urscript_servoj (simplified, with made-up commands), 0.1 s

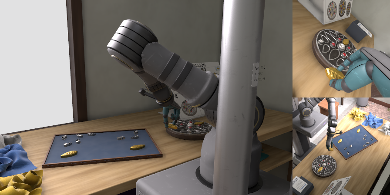R joints -62 56 -81 123 35 32 57, 437 -140 70, 14 -1 -99, 6 -100 2, 12, tips 13 23 105, 13 58 105, 5 37 59. Torso joints 505. Base. Camera -282 471 373, 80 -56 -21, -57 -82 0
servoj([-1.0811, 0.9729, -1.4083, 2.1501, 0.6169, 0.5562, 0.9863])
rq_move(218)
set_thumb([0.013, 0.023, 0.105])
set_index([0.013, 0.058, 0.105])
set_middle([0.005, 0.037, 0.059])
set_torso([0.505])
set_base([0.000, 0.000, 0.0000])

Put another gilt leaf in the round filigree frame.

servoj([-0.8137, 0.9432, -1.3561, 2.0875, 0.6198, 0.5088, 0.9042])
rq_move(255)
set_thumb([0.013, 0.027, 0.104])
set_index([0.013, 0.053, 0.104])
